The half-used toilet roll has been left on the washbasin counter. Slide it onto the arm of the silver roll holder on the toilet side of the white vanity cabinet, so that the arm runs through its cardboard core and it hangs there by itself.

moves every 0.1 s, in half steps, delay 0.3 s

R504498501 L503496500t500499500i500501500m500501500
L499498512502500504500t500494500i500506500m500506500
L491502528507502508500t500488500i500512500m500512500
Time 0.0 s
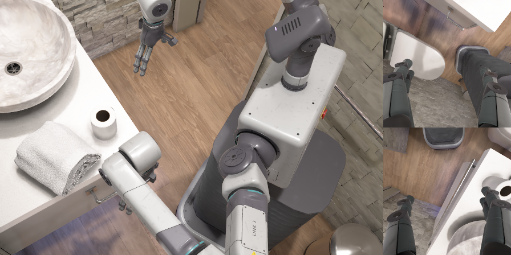C562 R501765453500600500451500413126t500425646i512574647m488574647e578688506 L499773346500600500549500587126t500575645i512426647m488426647e555710270

R502496501 L481506548513506515500t500488500i500512500m500512500
L471508564519508522500t500493500i500503500m500503500
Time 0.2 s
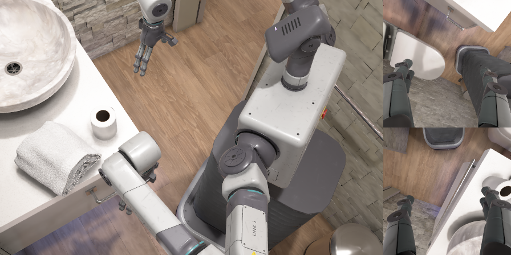C562 R501765453500600500451500413126t500425646i512574647m488574647e578688506 L499773346500600500549500587126t500574646i512427647m488427647e555710270

L468510571522508527500t500493502i500506501m500506501
L468512574524510528500t500504500i500502500m500502500
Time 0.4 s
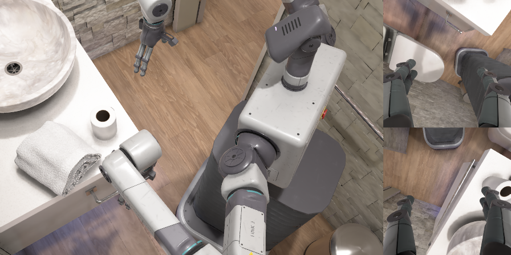C562 R501765453500600500451500413126t500425646i512574647m488574647e578688506 L497773349497600503549499587115t500567646i512435647m488435647e553710270

L471510571524512528500t500501499i500504499m500504499
L472510569525512527500t500500498i500501499m500501499
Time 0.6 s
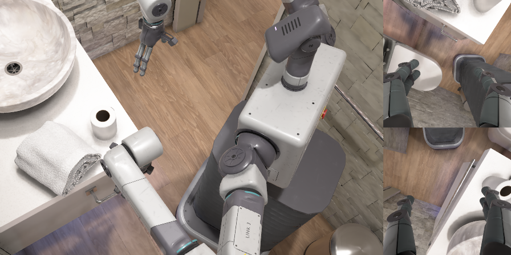C562 R501765453500600500451500413126t500425646i512574647m488574647e578688506 L493774357488599510552497585108t500562646i512437647m488437647e549713270

L472510566527512528500t500492501i500505501m500505501
L473512562525512529500t500478501i500516501m500516501
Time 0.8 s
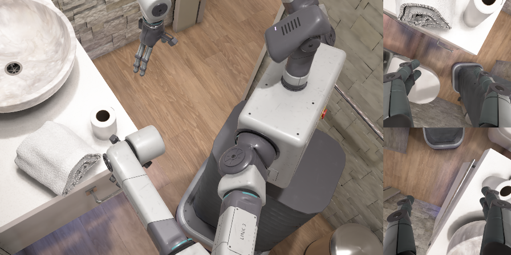C562 R501765453500600500451500413126t500425646i512574647m488574647e578688506 L490776364479596519556496583105t500562647i512440647m488440647e546715269

L475512556524512528500t500497501i500503501m500503501
L475512556524514528500t500505499i500495499m500495499
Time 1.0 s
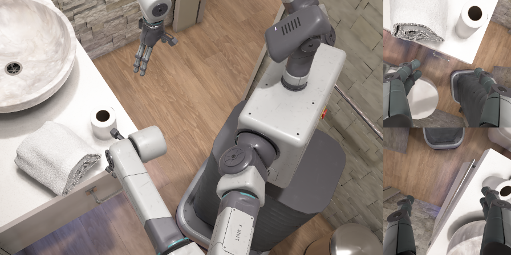C562 R501765453500600500451500413126t500425646i512574647m488574647e578688506 L486777372471591529560494580103t500562645i512441647m488441647e542718270

L476512555524512528500
L476512555524512528500i500494499m500494499
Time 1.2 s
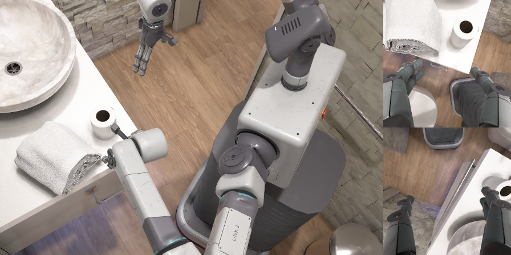C562 R501765453500600500451500413126t500425646i512574647m488574647e578688506 L483779378463585538564494577084t500551647i512449648m488449648e540719270

L477510553524514528500
L477512550524514528500
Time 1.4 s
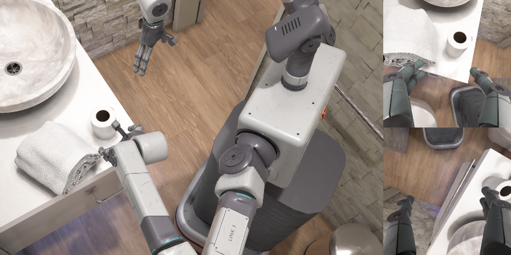C562 R501765453500600500451500413126t500425646i512574647m488574647e578688506 L480780384458578546568494573094t500557647i512445647m488445647e538721270

L479510547523512525500
L480510545523512525500
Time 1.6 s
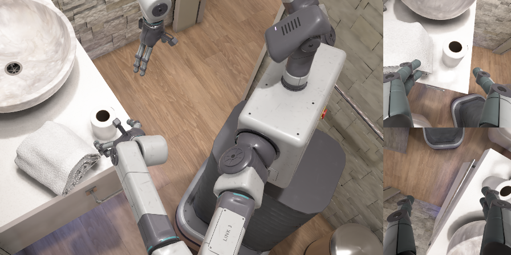C562 R501765453500600500451500413126t500425646i512574647m488574647e578688506 L477781390453569555572495569101t500560646i512442647m488442647e535723270

L485508536519510522500
L491506525512508517500
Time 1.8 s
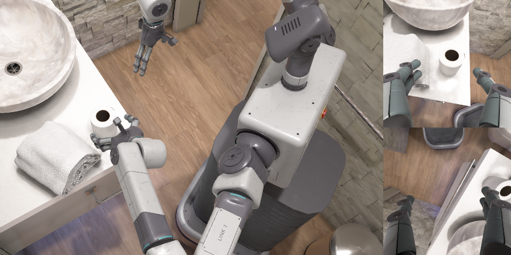C562 R501765453500600500451500413126t500425646i512574647m488574647e578688506 L474783395449559563576496565101t500560646i512441647m488441647e532726271

L495500516507506510500
hold
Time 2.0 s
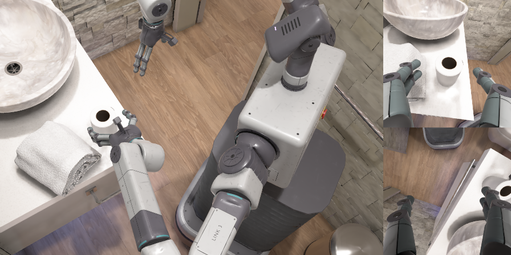C562 R501765453500600500451500413126t500425646i512574647m488574647e578688506 L472784400448550569579498561102t500560646i512441647m488441647e529730272

hold
L503498500
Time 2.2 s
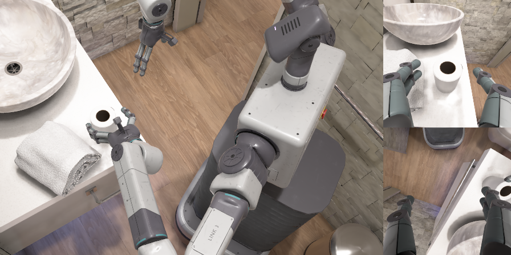C562 R501765453500600500451500413126t500425646i512574647m488574647e578688506 L470785402447544572581500559102t500560646i512441647m488441647e527732273

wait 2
L504496501
hold
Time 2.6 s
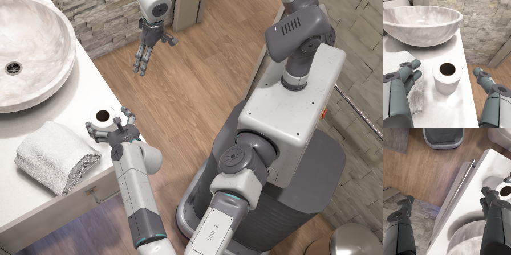C562 R501765453500600500451500413126t500425646i512574647m488574647e578688506 L470785403447543573581500559102t500560646i512441647m488441647e526733273

hold
L503498502t500498500
L501510506502500501500t500493500i500504500m500504500
L497528513t500494500
L493546520i500505500m500505500
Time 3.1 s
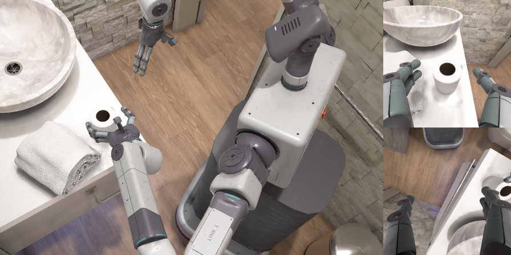C562 R501765453500600500451500413126t500425646i512574647m488574647e578688506 L470784403447543573581500559101t500560646i512441647m488441647e526733273

L487558523i500505500m500505500
L485564523i500505500m500505500
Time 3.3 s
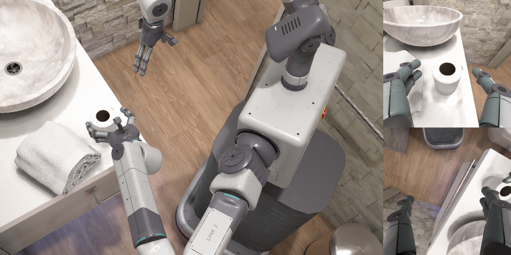C562 R501765453500600500451500413126t500425646i512574647m488574647e578688506 L470786403447543573581500559096t500557646i512443647m488443647e526733273

L486562525t500499500i500505500m500505500
L491546518t500498500i500505500m500505500
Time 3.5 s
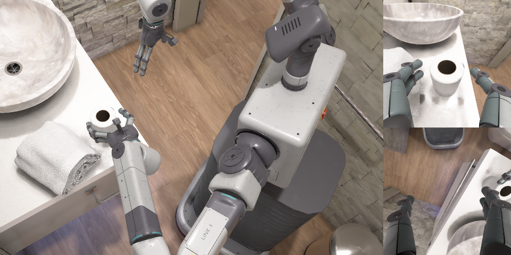C562 R501765453500600500451500413126t500425646i512574647m488574647e578688506 L469792406447543573581500559092t500554646i512446647m488446647e522737275

L495532514t500497500i500505500m500505500
L500516507t500496500i500505500m500505500
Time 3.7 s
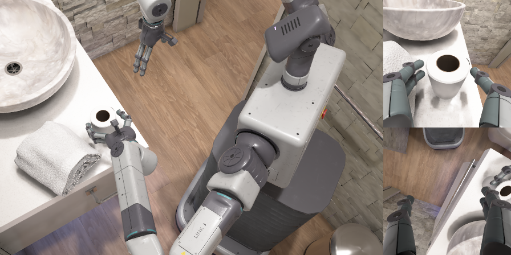C562 R501765453500600500451500413126t500425646i512574647m488574647e578688506 L467799408447543573581500559088t500554646i512449647m488449647e518742277

Lt500496500i500505500m500505500
L503498500t500496500i500505500m500505500
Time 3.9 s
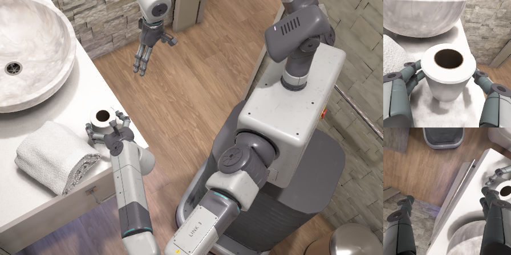C562 R501765453500600500451500413126t500425646i512574647m488574647e578688506 L465804410447542573581500559085t500553646i512451647m488451647e515746279

Lt500501500i500505500m500500499
L503494500i500505500m500499500
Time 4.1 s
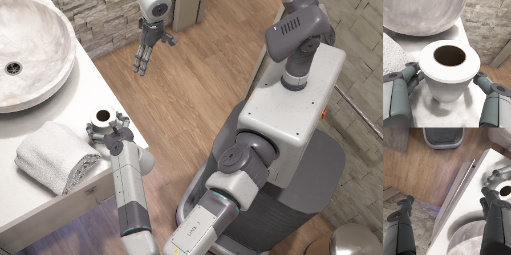C562 R501765453500600500451500413126t500425646i512574647m488574647e578688506 L465805411447542573581500559080t500551646i512454647m488453647e514747280

L503476500t500497500i500501500m500502500
L507454498t500492500i500502500m500505500
L523444480506502492500t500488500i500504500m500508500
